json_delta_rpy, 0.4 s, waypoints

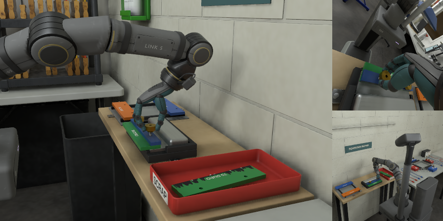R 493 -68 71, 0 1 -100, -88 47 0, 19, tips 12 24 104, 20 55 105, 5 56 105. Base. Camera 245 -834 342, 34 90 -27, 94 -35 0

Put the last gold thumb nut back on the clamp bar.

{"arm": {"position": {"x": 0.0, "y": 0.0, "z": -6.0}, "grip": 0.07, "thumb": {"thumb_x": 0.9, "thumb_y": 13.9, "thumb_z": -4.0}, "index": {"index_x": -1.0, "index_y": -7.0, "index_z": -1.9}, "middle": {"middle_x": -0.1, "middle_y": -7.3, "middle_z": -2.5}}, "base": {"forward": -0.1, "left": 0.1, "turn_left": 0.0}}
